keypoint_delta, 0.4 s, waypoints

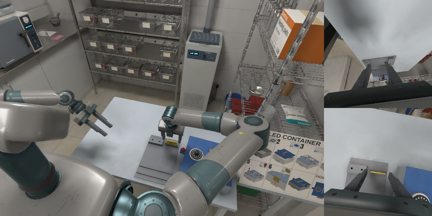R 71 833 649, 7 97 24, 97 -1 -26, 80. L -281 754 645, 69 70 -18, 25 0 97, 50. Base. Camera 912, 1 68 74, 100 -2 0

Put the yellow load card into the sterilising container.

R502501500499500499499500500 L500500500 B500500500
